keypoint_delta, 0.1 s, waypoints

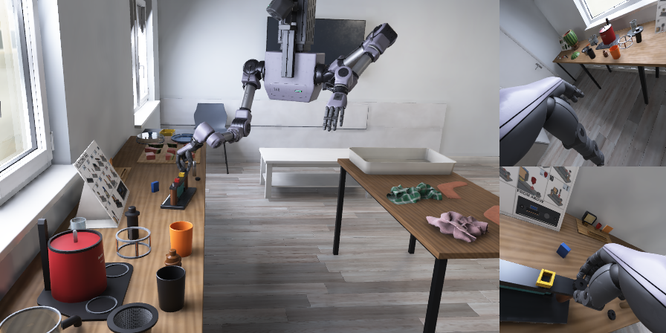R -301 623 2064, 1 100 -1, -91 1 40, 19, tips 14 30 124, 22 64 125, 5 62 124, -12 42 56, -28 39 52. L 351 337 1810, 0 100 0, 41 0 91, 96, tips 15 12 123, 26 -105 124, 5 -106 125, -16 -106 122, -40 -102 103. Base. Camera 743, 1 28 96, 100 -3 0

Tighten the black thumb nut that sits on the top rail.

R499500498474500495523499509t503512497i499495499m500498499r500501499l500501499 L499501500501499499501499499 B500500500
